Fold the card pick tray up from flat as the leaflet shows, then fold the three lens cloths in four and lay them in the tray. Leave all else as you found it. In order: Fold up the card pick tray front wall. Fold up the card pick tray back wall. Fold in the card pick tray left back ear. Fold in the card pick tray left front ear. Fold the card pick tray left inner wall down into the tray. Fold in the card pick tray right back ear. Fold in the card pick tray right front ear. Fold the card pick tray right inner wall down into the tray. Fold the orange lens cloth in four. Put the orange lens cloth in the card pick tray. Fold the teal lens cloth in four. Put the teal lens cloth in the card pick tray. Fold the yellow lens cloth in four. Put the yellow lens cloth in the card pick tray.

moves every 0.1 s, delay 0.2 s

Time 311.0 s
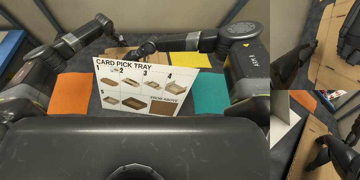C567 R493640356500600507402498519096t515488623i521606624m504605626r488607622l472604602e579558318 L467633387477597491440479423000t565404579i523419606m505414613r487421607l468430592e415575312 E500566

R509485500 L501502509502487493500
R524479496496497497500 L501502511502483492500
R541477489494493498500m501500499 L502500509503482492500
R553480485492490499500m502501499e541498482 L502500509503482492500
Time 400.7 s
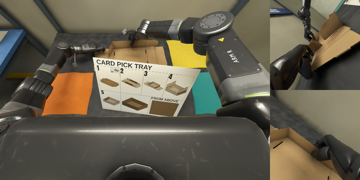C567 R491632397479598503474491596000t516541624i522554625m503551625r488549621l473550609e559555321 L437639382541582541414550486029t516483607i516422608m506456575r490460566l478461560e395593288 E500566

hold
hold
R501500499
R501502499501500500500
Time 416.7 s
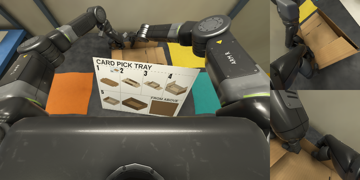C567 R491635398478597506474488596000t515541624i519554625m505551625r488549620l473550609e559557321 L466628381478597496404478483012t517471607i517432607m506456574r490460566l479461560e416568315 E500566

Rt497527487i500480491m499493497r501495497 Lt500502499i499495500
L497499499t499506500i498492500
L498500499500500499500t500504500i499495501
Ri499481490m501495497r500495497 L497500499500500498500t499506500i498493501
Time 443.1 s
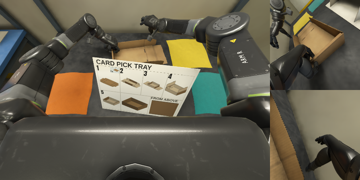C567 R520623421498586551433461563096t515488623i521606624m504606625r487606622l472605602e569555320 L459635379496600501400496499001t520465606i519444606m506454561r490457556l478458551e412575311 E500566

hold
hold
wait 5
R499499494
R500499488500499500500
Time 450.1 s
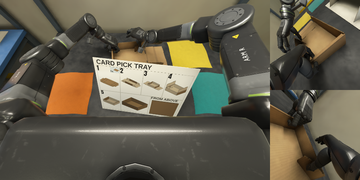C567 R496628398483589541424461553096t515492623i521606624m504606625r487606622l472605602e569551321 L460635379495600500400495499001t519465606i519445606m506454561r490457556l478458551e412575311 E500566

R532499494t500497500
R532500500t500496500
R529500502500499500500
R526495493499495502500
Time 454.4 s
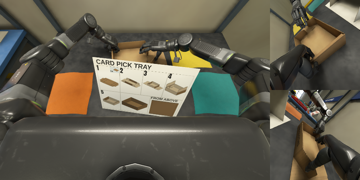C567 R520627367462591518410459517096t516487623i521606624m504606625r487606622l472605602e606574297 L459635379495600500400495499001t519465606i519445606m506454561r490457556l478458551e412575311 E500566

R480499506t498501500
R481499504
R488499502
R494499500
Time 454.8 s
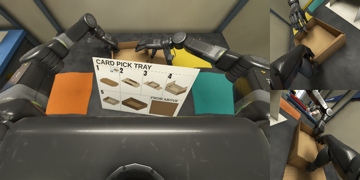C567 R513627370462591518410459517096t515487623i521606624m504606625r487606622l472605602e601575301 L459635379495600500400495499001t519465606i519445606m506454561r490457556l478458551e412575311 E500566

Rt499502501
Lt497478486i504518486
hold
Rt500502501
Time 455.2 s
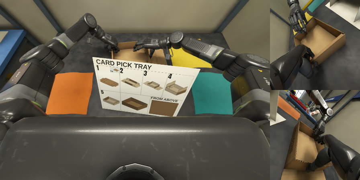C567 R510627370462591518410459517096t514487623i521606624m504606625r487606622l472605602e599575303 L459635379495600500400495499001t519465606i519445606m506454561r490457556l478458551e412575311 E500566

R497500499t501502501
R490501498 L500506498
R483501496
R481500494
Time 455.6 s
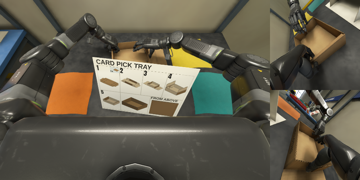C567 R510627370462591518410459517096t514488623i521606624m504606625r487606622l472605602e599575303 L459635379495600500400495499001t519465606i519445606m506454561r490457556l478458551e412575311 E500566

R482500493e494495506
R484500493t501500500e496494505
R485499491e497495504
R487499490
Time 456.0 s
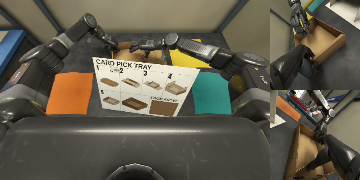C567 R503627368462591518410459517096t514489623i521606624m504606625r487606622l472605602e596575305 L459635379495600500400495499001t519465606i519445606m506454561r490457556l478458551e412575311 E500566

R490499490
R491500490
R494499491
R496499494t501501500
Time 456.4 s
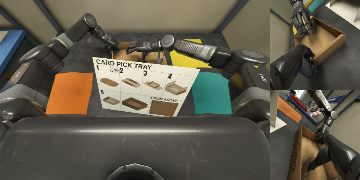C567 R499627365462591518410459517096t515488623i521606624m504606625r487606622l472605602e595574306 L459635379495600500400495499001t519465606i519445606m506454561r490457556l478458551e412575311 E500566

hold
hold
R511499510t503500500
R522498518500500499500
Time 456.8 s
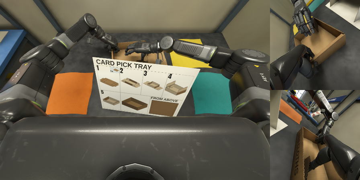C567 R497627363462591518410459517096t515488623i521606624m504606625r487606622l472605602e596573306 L459635379495600500400495499001t519465606i519445606m506454561r490457556l478458551e412575311 E500566

R531499520
R532499513t499500500
R532499505t498500500
R531498501t498506502i500497501m500497500r500498500l500498501e516498489
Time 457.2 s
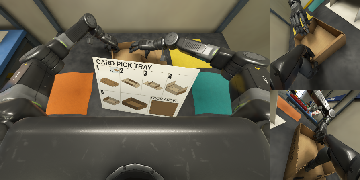C567 R505627369463591518410460517096t518488623i521606624m504606625r487606622l472605602e597575305 L459635379495600500400495499001t519465606i519445606m506454561r490457556l478458551e412575311 E500566

R531496503t499508501i500492501m500491500r500492500l500494503e514496491
R533493509t499507501i500489501m500489500r500489500l500492504e511496493
R534491512i500494500m500495500r500496500e509496494
R535491512501500501500t500505500i500495500m500494500r500496500l500496502e508498494
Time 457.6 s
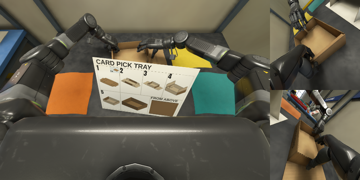C567 R518626371463591518410460517091t515494624i521600625m504600625r487601622l472601604e602575301 L459635379495600500400495499001t519465606i519445606m506454561r490457556l478458551e412575311 E500566

R539495509504500505500t500508500i500491500m500490500r500492500l500493503e511506488
R545501504507499509500t500499500i500498500m500499500r500492500l500496502e512515482
R549505501509498512500t500513501i500490501m500495500r500492500l500494502e510522479
R549504501510498513500t500500499i500497500m500496500r500499500l500495501e504526480
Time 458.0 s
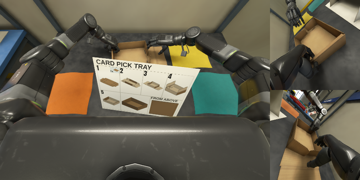C567 R532624375459589521412456516073t515502625i521590625m504590625r487592622l472593608e606574298 L459635379495600500400495499001t519465606i519445606m506454561r490457556l478458551e412575311 E500566

R548505502510498513500t500505499m500495500r500496500e496528485
R544506501509498512500t500501498i500499499m500496500l500498500e490525492
R528511500t500507500i500494500m500496500e487520498
R510515500502499503500t501525498i499484499m500490499
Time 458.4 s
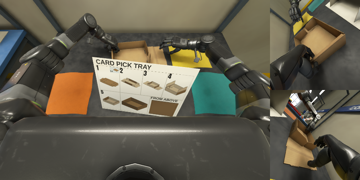C567 R550625376444577530420440506066t515505625i521586626m504587625r487587622l472587609e608584290 L459635379495600500400495499001t519465606i519445606m506454561r490457556l478458551e412575311 E500566

R498517500t500501500i500501500m500499500
R496515500i500505500m500502500
R497510499
Rm500502500
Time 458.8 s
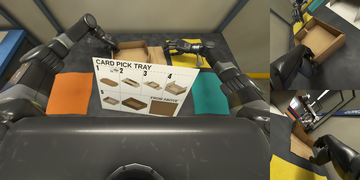C567 R555631376440573532424436503047t515518625i521579625m504581625r487585622l472587609e603590290 L459635379495600500400495499001t519465606i519445606m506454561r490457556l478458551e412575311 E500566

R500500500
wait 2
L500501499
L500502498
L500501498
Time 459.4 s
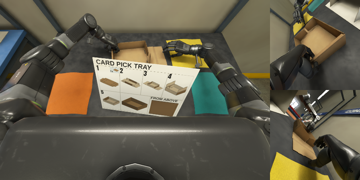C567 R555633376440573532423436503060t515509625i521584625m504584625r487585622l472587609e602591290 L459635379495600500400495499001t519465606i519445606m506454561r490457556l478458551e412575311 E500566

L500499498
L500499498500500497500
L499499498501500494500
L499499498501500492500
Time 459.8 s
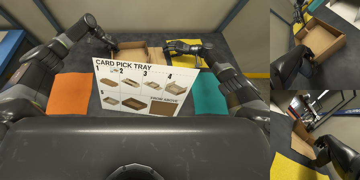C567 R555633376440573532423436503060t515509625i521584625m504584625r487585622l472587609e602591290 L459635379495600500400495499001t518465607i519445606m506454561r490457556l478458551e412575311 E500566

L499499498501501492500
L500499499501501492500
L499499499501500492500
L500499499501500491500
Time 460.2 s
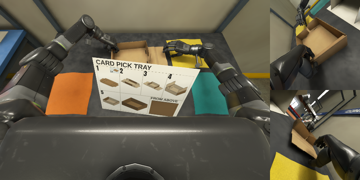C567 R555633376440573532423436503060t515509625i521584625m504584625r487585622l472587609e602591290 L460634379503600501400503499001t518465607i519445606m506454562r490457556l478458551e411577309 E500566

L499499499501500491500
L500499499501500491500
L499499499501500492500
hold
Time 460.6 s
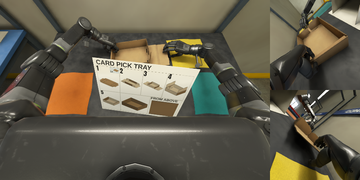C567 R555633376440573532423436503060t515509625i521584625m504584625r487585622l472587609e602591290 L460634379514599502401514500001t517465607i519445606m506454562r490457556l478458551e410579308 E500566

hold
hold
hold
R494498498
R488497497500500501500
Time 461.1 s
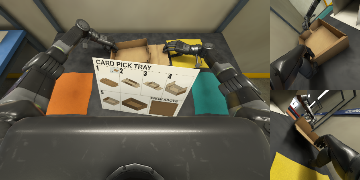C567 R555633376440573532423436503060t515509625i521584625m504584625r487585622l472587609e602591290 L460634379520598503402520500001t517465607i519445607m506453562r490457556l478458551e410580307 E500566

R484497496
R484496497500500502500
R484496497 L500499499500500503500
R484496497 L500499499500500506500
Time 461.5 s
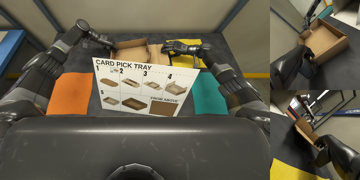C567 R551632375439573532424435504060t515509625i521584625m504584625r487585622l472587609e602592289 L460634379520598503402520500001t517465607i519445607m506454562r490457556l478458551e410580307 E500566

R484497497500500501500 L500499499500500508500
R485496497500500502500 L500499499500500509500
R490497498 L500500499500500509500
L500500499500500509500
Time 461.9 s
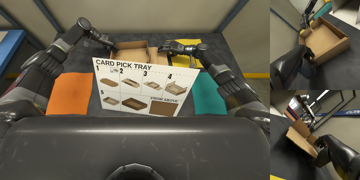C567 R545631374438572532425434504060t515509625i521584625m504584625r487585622l472587609e602593288 L460634379513599503401513500001t516465607i519445607m506454562r490457556l478458551e410579308 E500566

R498499499 L501500498500500509500
Rt501502500 L500500499500500509500
hold
hold
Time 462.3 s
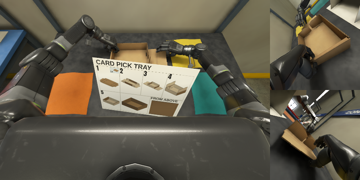C567 R543631374437571532426433504061t515508624i521584625m504584625r487585622l472587609e601594288 L460634379500600502400500499000t516465607i519445606m506454561r490457556l478458551e410577309 E500566

Rt500502500
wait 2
Lt501488494i502510493
Rt499502500 L500499498t500499500i500501500m500500501
Lt500501500i500499500m500500501
Lt500501499i500498500m500500499
L500499499t500502499i500497500m500500499
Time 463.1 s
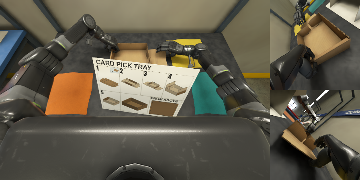C567 R543631374437571532426433504060t515509624i521584625m504584625r487585622l472587609e601594288 L459634379497600502400497499002t516466608i519445607m506454562r490457556l478458551e410576309 E500566

Lt500502499i500497500m500500501
Lt500504499i500496500
hold
Lt500503500
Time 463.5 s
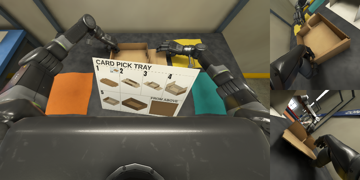C567 R543631374437571532426433504060t515510624i521584625m504584625r487585622l472587609e601594288 L459634379497600502400497499006t516469607i519441606m506454562r490457556l478458551e410576309 E500566

L500498499t500501500
L500496499t501502500i499495500m500501505r500501502l500501501
Rt500499500 L499493499i499495501m500501506r500502506l501502505
L500486499t501504500i498493501m500500506r500502504l500502504
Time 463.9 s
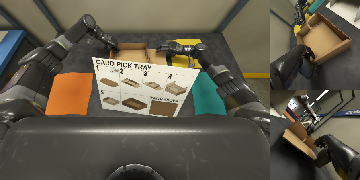C567 R543631374437571532426433504059t515510624i521584625m504584625r487585622l472587609e601594288 L460634379497600502400497499010t516472606i519439606m506454563r490457556l478458551e410576309 E500566

L503476499t500508500i498490501m500500506r500502507l500502506e496487503
L506468499m500501505l500501504
L506464499m500501504r500500505l501500504
L505471498t500501500r500500502
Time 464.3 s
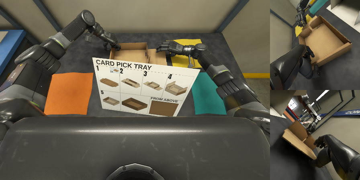C567 R543631374437571532426433504060t515509624i521584625m504584625r487585622l472587609e601594288 L460628379497600503400497499021t516478606i517429608m506455571r490460563l478461557e409574310 E500566

L502483499
hold
hold
L500499499
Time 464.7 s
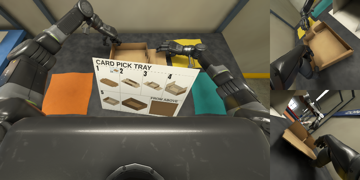C567 R543631374437571532426433504060t515509624i521584625m504584625r487585622l472587609e601594288 L462619379497600503400497499025t516481606i516425608m506456574r490460566l479461559e408569311 E500566

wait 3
L499499498
hold
hold
L499499499
hold
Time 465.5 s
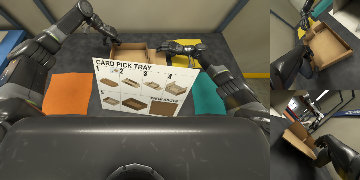C567 R543631374437571532426433504060t515509624i521584625m504584625r487585622l472587609e601594288 L462619379497600502400497499025t516481606i516425608m506456574r490460566l479461559e408569311 E500566

hold
Lt500502504i500497506m500500505r500500501
Lt502509513i500487514m499495523r500502512l501502505
Lt500520517i502476516m498472544r498488541l500500525
Lt499527512i504474509m498449544r495456554l497478545
Lt499522504i505484502m499449526r496433540l492442539
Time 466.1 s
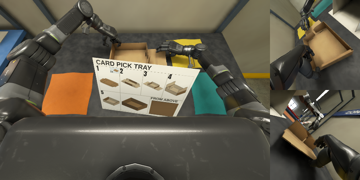C567 R543631374437571532426433504060t515509624i521584625m504584625r487585622l472587609e601594288 L462619379497600502400497499036t518486615i516416619m505455589r490462573l480462563e408569311 E500566

Lt498512499m500467508r500452516l492437517
Lm500482500r502477500
Lr501490498l500486495
L501499498t500493501i500506501m500503499r500498499l501506503
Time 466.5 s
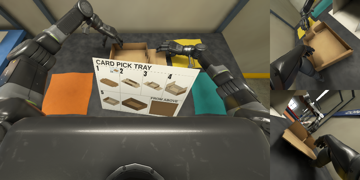C567 R543631374437571532426433504060t515509624i521584625m504584625r487585622l472587609e601594288 L462619379497600502400497499096t516511623i521395624m504400626r487401623l472405607e408569311 E500566

L507499494500496500500t500487501i500512501m500512500r500506499l501507504
L514499490499492499500t500484501i500515501m500512500r500511500l500508504
L518498487499489498500t500487500i500512500m500513500r500511500l500509503
L519498486499489498500t500487500i500512500m500512500r500511500l500509502
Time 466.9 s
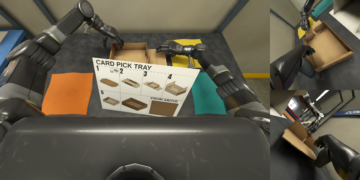C567 R543631374437571532426433504060t515509624i521584625m504584625r487585622l472587609e601594287 L464619377497600502400497497083t515502624i521404625m504404625r488402622l472405607e407570310 E500566

L518499486499489498500t500493500i500510500m500512500r500511500l500506501
L518500487499489498500t500494500i500505500m500505500r500510500l500500499
L513505490t500499500i500500499m500499500r500505500l499498498
L508511492500497500500t500489499i500505499m500502499r500503500l499500498e498503498
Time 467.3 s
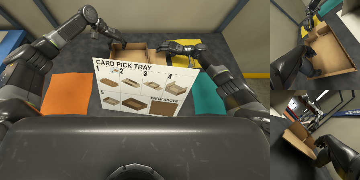C567 R543631374437571532426433504060t515509624i521584625m504584625r487585622l472587609e601594288 L471619373499600500402499482055t515489624i521419626m504418625r488416622l473418611e404572308 E500566

L505515493t500499500i500502500m500503500l499496498
L504515494t500492499i500505500l500500499
L504515494t500503501i500499501l500501500
L504515494
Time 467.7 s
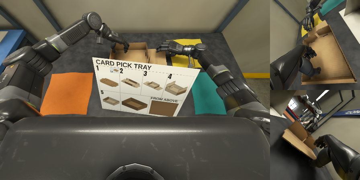C567 R543631374437571532426433504060t515509624i521584625m504584625r487585622l472587609e601594288 L474623370499600500403499477047t515483624i521422625m504420625r488420622l472415609e403573307 E500566

L505515494
L504515494t500502500
L503515496
L501515498
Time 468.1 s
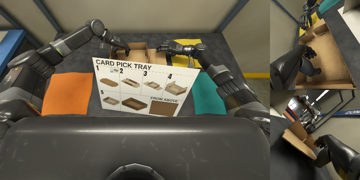C567 R543631374437571532426433504060t515509624i521584625m504584625r487585622l472587609e601594288 L476629368499600500403499477049t515485625i521421626m504421625r488420622l472418609e403576306 E500566

L499515499
L499513499
L499508499
L500503499
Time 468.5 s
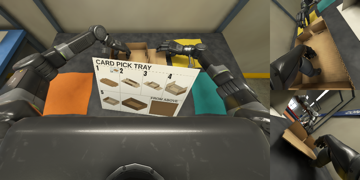C567 R543631374437571532426433504060t515509624i521584625m504584625r487585622l472587609e601594288 L477636368499600500403499477050t515486625i521421626m504421625r488420622l472418609e405579305 E500566

hold
hold
L499501499
L499503499
L499506499
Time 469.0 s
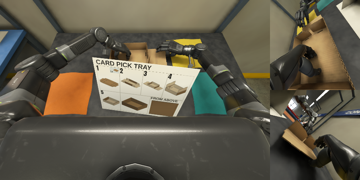C567 R543631374437571532426433504060t515509624i521584625m504584625r487585622l472587609e601594288 L477637368499600500403500477050t515486625i521421626m504421625r488420622l472418609e405580305 E500566

L500507499
Rt501501500 L499507499
L499507499i500500499
L498509498
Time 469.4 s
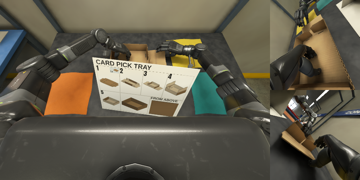C567 R543631374437571532426433504060t515509624i521584625m504584625r487585622l472587609e601594288 L477639368500600500403500477050t515486625i521421626m504421625r488420622l472418609e405581305 E500566

L498510498i500499500
L498511498t500499500
L498512498
Lm500499501
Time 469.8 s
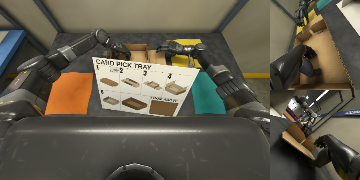C567 R543631374437571532426433503060t515509624i521584625m504584625r487585622l472587609e601594289 L477639368500600501403500477050t515487624i521422625m504422625r488420622l472418609e406581305 E500566

Rt500502500 L497513498t500498500i500498501
Li500497501m500498501
hold
Lt500497500
L498513498
Li500496500
Lt500497500m499497500
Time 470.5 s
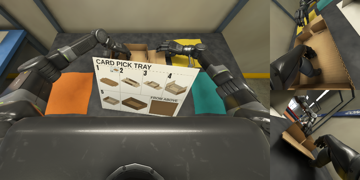C567 R543631374437571532426433503060t515509624i521584625m504584625r487585622l472587609e601594289 L477639369500600501403500477050t515487624i521422625m504421625r488420622l472418609e406582306 E500566

Lm499497501
Lt499496501
Rt501503500 Li499496501
R499498500
R497492500
R495485499500499499500
R492481499e508491500
R491482498499498500500r500498500l500498500
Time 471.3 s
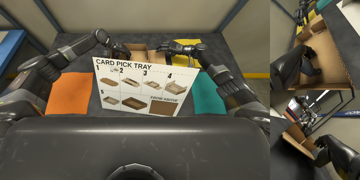C567 R543630374437571532426433503059t515510624i521584625m504584625r487585622l472587609e601594289 L477639369500600500403500477050t515486625i521421625m504421625r488420622l472418609e406581306 E500566

R490484497498498500500i500499500m500499500l500499500 Lt499496499
R489487496497498500500t500501500i500498500m500498500l500499500 Li500496500
R488489496497498499500t501508500i500497500r500495500l500496500
R488489496498498499500t502517499i500493500m500497500 Lm500497501
